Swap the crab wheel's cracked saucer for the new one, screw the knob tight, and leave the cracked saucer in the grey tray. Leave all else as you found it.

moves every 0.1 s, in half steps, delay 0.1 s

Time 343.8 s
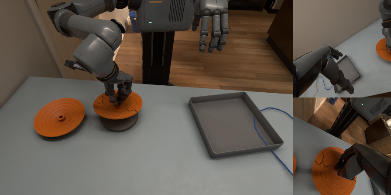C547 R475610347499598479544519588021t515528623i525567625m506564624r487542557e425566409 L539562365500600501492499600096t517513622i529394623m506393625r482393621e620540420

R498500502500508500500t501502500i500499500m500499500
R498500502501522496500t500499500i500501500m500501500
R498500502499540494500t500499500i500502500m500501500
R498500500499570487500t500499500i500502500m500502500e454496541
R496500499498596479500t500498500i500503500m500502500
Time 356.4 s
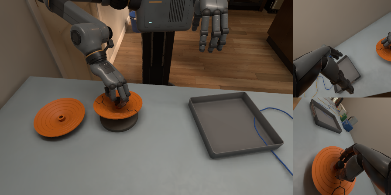C547 R474609347497598480565487425041t517518623i526575624m506576625r487540566e401551442 L539562365500600501492499600096t517513622i529394623m506393625r482393621e620539420

R502500500497576485500
R502500500498588483500
R502498500497600479500
R500498500497608479500
R500496498496604481500
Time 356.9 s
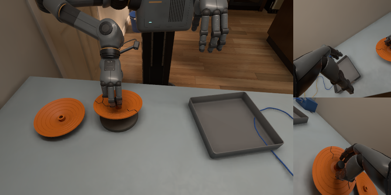C547 R474609348498598480484480403041t517518623i526575624m506576625r487540566e404562434 L538562365500600501492499600096t517513622i529394623m506393625r482393621e620539420

R500498498498588483500e545546428
R500500500499568487500
R500498502499536496500
hold
R500500500502502500500
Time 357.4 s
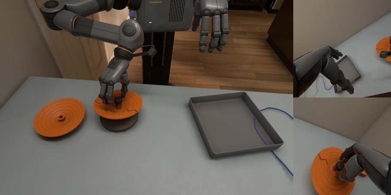C547 R474609348498598479438482423041t517518623i526575624m506576625r487540566e411570423 L539562365500600501492499600096t517513622i529394623m506393625r482393621e620539420

hold
hold
R500500500500498500500t500504500i500497500m500495500
R500500500500496502500t500509500i499491500m500490500
R500500502500492502500t500512500i499489500m500487499
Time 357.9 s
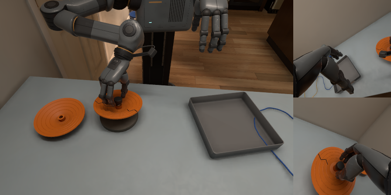C547 R474609348498598480439482423033t517522624i526572624m506571625r487540566e411570423 L539562365500600501492499600096t517513622i529394623m506393625r482393621e620539420

R502500500500490502500t500511500i499489500m500494499
R500500500500484502500t500498500i500498500m500495500
R500502500501470506500t501504498m500499499
R500502500501440513500t501511496i500496498m500496498r500500497
R500502500502408517500t501516496i499493498m500496498
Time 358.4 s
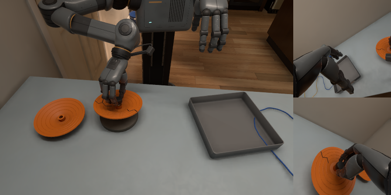C547 R474609348497598479463480409022t517526623i525567625m506563624r487540566e407566429 L539562365500600501492499600096t517513622i529394623m506393625r482393621e620539420

R500500500503392521500r500500497
R500500500502392521500i499492498m500495499r500500497
R500502500502406517500i499491498m500494498r500500497e489442541
R500502500503418515500r500500497
R500502500501426515500
